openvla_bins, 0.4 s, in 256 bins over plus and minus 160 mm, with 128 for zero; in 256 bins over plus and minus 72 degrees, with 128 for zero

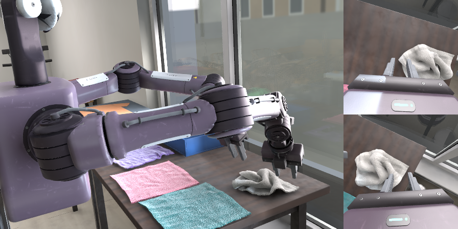R 353 180 1066, 32 71 63, 86 6 -50, 39. L 239 144 1228, 39 81 44, 60 14 -78, 31. Base. Camera 544, -8 -97 -25

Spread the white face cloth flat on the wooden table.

143 141 141 126 113 125 87 132 144 129 122 115 131 70 128 128 128
